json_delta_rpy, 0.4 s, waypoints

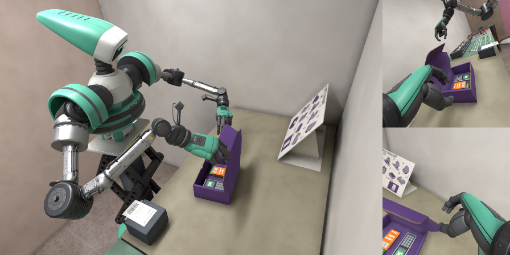R 495 -156 299, 19 36 -92, 98 -3 19, 32, tips 15 23 124, 23 70 125, 7 70 125, -10 40 66, -21 39 59. L 423 188 153, -1 -52 -86, -35 80 -48, 36, tips 14 -21 124, 24 -73 125, 6 -73 125, -10 -40 65, -21 -39 59. Base. Camera 646 -701 792, -32 77 -55, 94 32 -10

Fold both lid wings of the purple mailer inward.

{"right": {"position": {"x": 15.5, "y": -67.6, "z": -39.9}, "rotation": {"roll": 16.9, "pitch": 3.9, "yaw": 3.0}, "grip": 0.33, "thumb": {"thumb_x": 0.0, "thumb_y": 0.2, "thumb_z": 0.2}, "index": {"index_x": 0.6, "index_y": 0.1, "index_z": -0.1}, "middle": {"middle_x": -0.1, "middle_y": -0.5, "middle_z": 0.3}, "little": {"little_x": 0.3, "little_y": -0.1, "little_z": 0.0}}, "left": {"position": {"x": 25.0, "y": 30.2, "z": 41.4}, "rotation": {"roll": -2.0, "pitch": 17.9, "yaw": 23.9}, "grip": 0.30, "thumb": {"thumb_x": 1.2, "thumb_y": -8.1, "thumb_z": -1.0}, "index": {"index_x": -0.3, "index_y": 4.9, "index_z": -0.4}, "middle": {"middle_x": 0.0, "middle_y": 3.9, "middle_z": -0.5}, "ring": {"ring_x": -0.1, "ring_y": 0.0, "ring_z": 0.2}, "little": {"little_x": 0.3, "little_y": -0.1, "little_z": 0.1}}, "base": {"forward": 0.1, "left": 0.2, "turn_left": 0.0}}
